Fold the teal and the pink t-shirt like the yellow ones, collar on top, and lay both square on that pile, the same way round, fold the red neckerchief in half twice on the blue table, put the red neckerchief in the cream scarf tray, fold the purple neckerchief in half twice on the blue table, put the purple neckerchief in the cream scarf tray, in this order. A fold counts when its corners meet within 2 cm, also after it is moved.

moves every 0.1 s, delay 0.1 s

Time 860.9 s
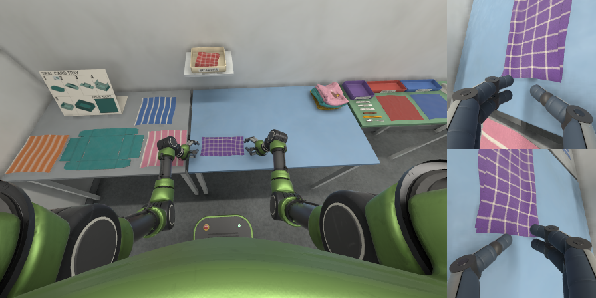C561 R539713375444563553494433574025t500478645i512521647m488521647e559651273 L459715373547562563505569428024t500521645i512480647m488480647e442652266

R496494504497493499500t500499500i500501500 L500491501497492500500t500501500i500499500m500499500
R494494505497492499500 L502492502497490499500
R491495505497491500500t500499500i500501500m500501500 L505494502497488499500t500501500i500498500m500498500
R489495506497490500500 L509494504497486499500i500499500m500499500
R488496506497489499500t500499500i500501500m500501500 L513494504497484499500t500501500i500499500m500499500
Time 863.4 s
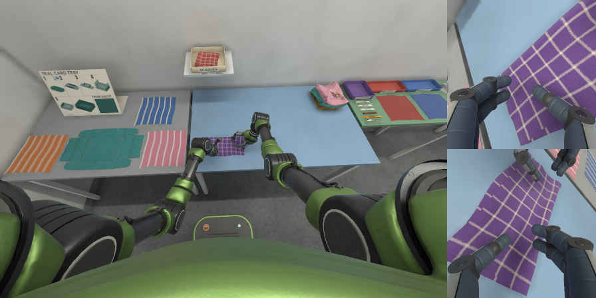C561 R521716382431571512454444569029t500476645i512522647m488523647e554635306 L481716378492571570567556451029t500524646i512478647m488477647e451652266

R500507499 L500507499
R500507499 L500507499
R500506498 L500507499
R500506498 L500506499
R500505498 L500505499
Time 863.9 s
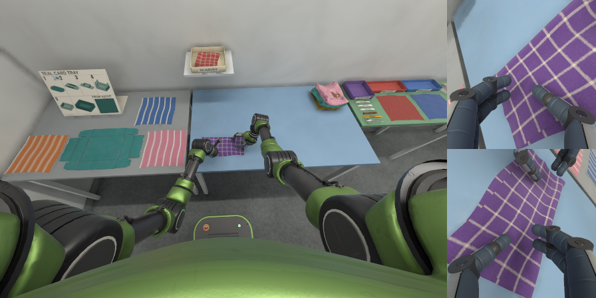C561 R521719382431571512455444569029t500476645i512522647m488523647e554634308 L481719378492571570567556450029t500524646i512478647m488477647e451652266

R500504499 L500504499
hold
hold
Rt500498501
Lt500501500
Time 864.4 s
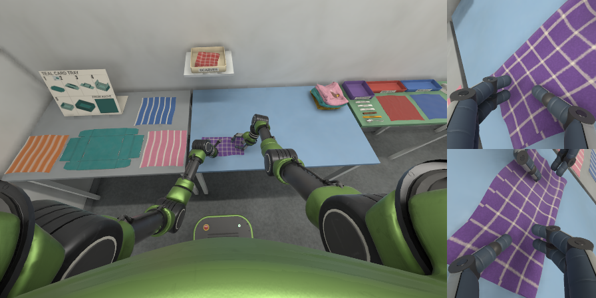C561 R521720382431571512454444569028t500478645i512522647m488523647e554633310 L482720379492571570567556450028t500523645i512478647m488477647e451652267

Rt500497501 L499500500
hold
R499500498t500496501 Lt500502501
R499500497500501500500 L499500501500501500500
R499500495500503500500t500496501 L499500502500503500500
R499501494500505500500t500496501 L499500503500504500500
R499500493500506500500t500495501 L499500503500504500500
R499501492500506500500 L499500504501504500500t500503501
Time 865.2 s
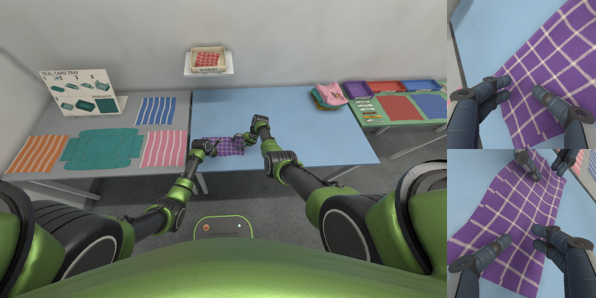C561 R521720382431571514456444570028t500477645i512522647m488523647e554634308 L481720379494571570566555449028t500523645i512478647m488477647e451651268

R499501491500507500500 L499500504501505500500
R499501491500507500500t500495501 L499500504500505500500
R499501491500508500500 L498501505500506500500
R498501491500508500500 L498501505500506500500
R498501490500508500500 L499501506500506500500
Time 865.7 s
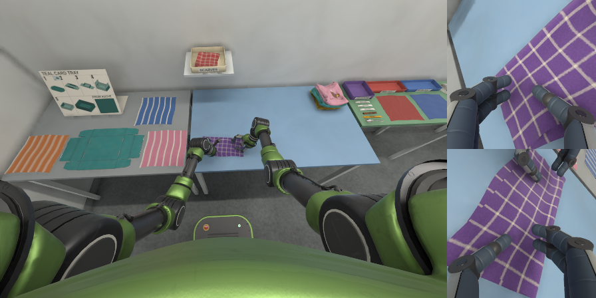C561 R521720379433571520462444574029t500477645i512522647m488523647e554639301 L481720381498571570562556445029t500524646i512478647m488477647e451651270

R498501489500509500500t500494501 L499501506500506500500t500503500
R497501489500509501500 L499501506500507500500
R497501489500510501500 L499501506500507500500
R496501489500510501500 L500501506500508501500
R496502488500510500500 L500501506500508501500
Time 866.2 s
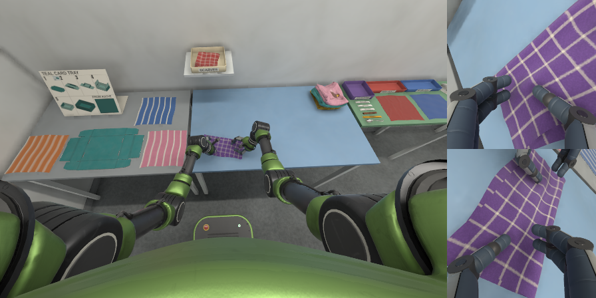C561 R520720377435571528472444578030t500476645i512522647m488523647e554644292 L481720383505571570557555440030t500524645i512478647m488477647e451650273

R496502488500510500500 L500500507500508500500
R496502488500511500500 L500500507500508500500
R495502488499511500500t500495502 L501501507500508500500
R495501488499512500500 L501501507501508500500
R494501488500511500500 L501501507501508500500t500502501
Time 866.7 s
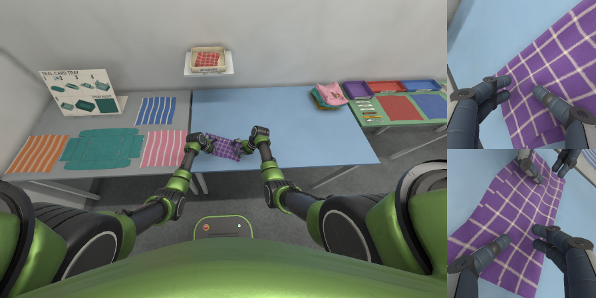C561 R519720373440571536483444581029t500476645i512522647m488523647e554648284 L481720386512571569550555434030t500524645i512478647m488477647e451649277

R496501490500508500500
hold
R499502496
R499502498500501500500 L500500500500501500500
hold
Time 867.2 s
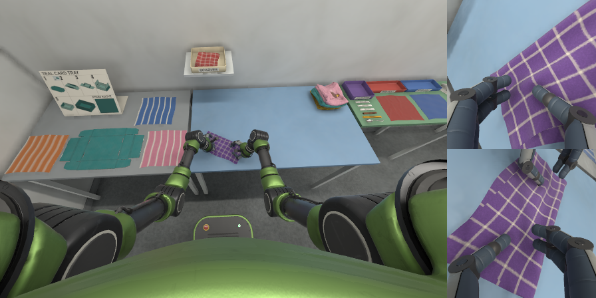C561 R518720371444571542491444582029t500476646i512522647m488523647e553650278 L482720388517571568546556431029t500524645i512478647m488477647e451648279

hold
hold
R498502496500501500500 L500500501500501500500t500503502
R496502495500503500500 L499501501500502500500
R494502493500504500500t500494501 L498501501500503500500
R493502492500505500500 L497501501500504500500t500503501
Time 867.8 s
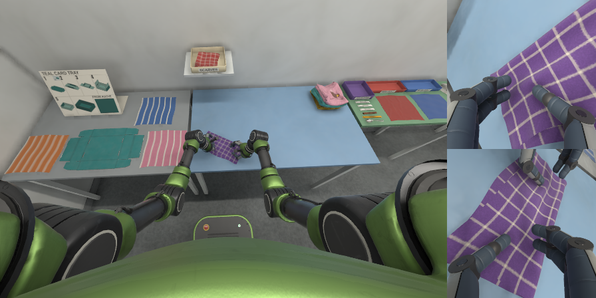C561 R517720370444571543492444582029t500476646i512522647m488523647e553650277 L482720388518571568545556430029t500524646i512478647m488477647e451648280

R493502491500505500500 L497501502500504500500
R492502491500506500500 L496501502500504500500
R491501490500506500500t500494501 L496501502500505501500t500502500
R490501490500507500500 L496501501500505501500
R489501490500507500500 L496501501501506501500
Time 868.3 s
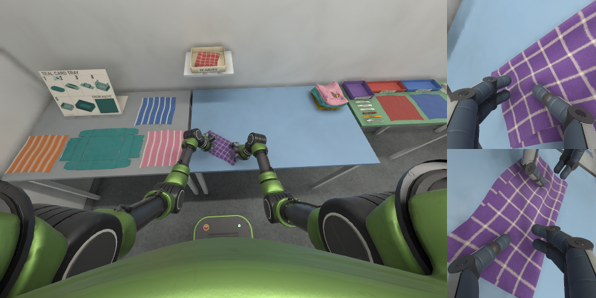C561 R515720368447571547498444583029t500476646i512522647m488523647e553652273 L481720389522571567541555428030t500524646i512478647m488477647e450647282

R488501490500508500500 L496501502501506500500
R487502489500508500500 L496501502500507500500
R487501489500509501500 L496501503500507500500t500502500
R486502489500509501500 L496501503500507500500
R486502490500509500500 L496501503500507500500
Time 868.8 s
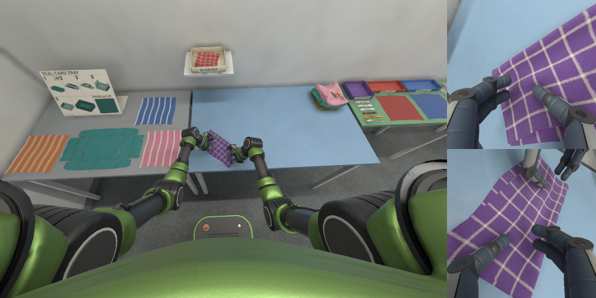C561 R510720365453571552506444582030t500476646i512522647m488523647e552653267 L480720390527571565535556425030t500524646i512478647m488477647e449646284

R485502491500509500500 L496500503500508500500
R485501491500509500500 L496500504500508500500
R484501491500509500500t500495501 L496500504500508500500t500502500
R484501491500510500500 L496500504500508500500
R483502492500510500500 L497500504500508501500
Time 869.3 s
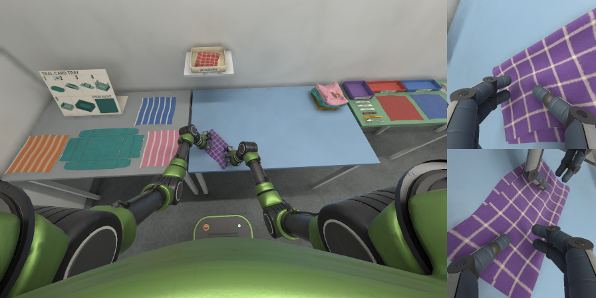C561 R505720362459571557516444581030t500476646i512522647m488523647e552653262 L479720391534571562527556421030t500524645i512478647m488477647e448644288

R483502492500510500500t500496501 L497500504500508501500
R483502493500510500500 L497500504500508501500
R482501493500510500500 L497500505500508500500
R483501494500510500500 L497500505500508500500t500501501
R482501495500509500500 L497500505501508500500
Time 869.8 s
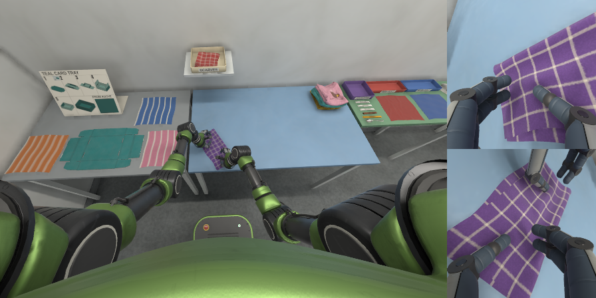C561 R499720360467571562527444578030t500476645i512522647m488523647e552654259 L478720393540571558518556419030t500525645i512478647m488477647e448641293

R483501496500509500500 L498500504501508500500
R483501495500509501500 L498500504500507500500t500501501
R484501495500509501500 L499500503500507500500
R485501494500509500500 L499500502500507500500
R486501494500508500500 L500500500500507500500
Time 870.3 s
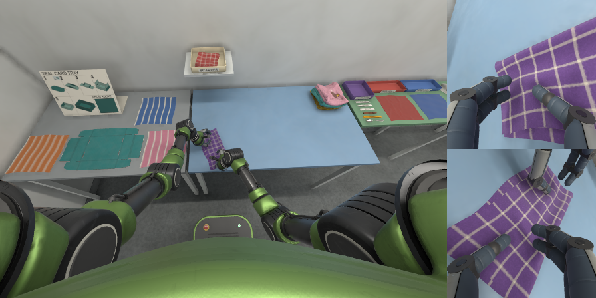C561 R493720359475571566537444574030t500476645i512522647m488523647e551654259 L477720394546571553510556417029t500524646i512478647m488477647e447638299

R486501494500508500500 L500500500500507500500
R487501495500508500500 L500500500500506500500
R488501495500508500500 L500500500500506500500
R488501496500507500500 L500500499500506501500t500502500
R489501496500507500500t500496501 L500500500501505501500
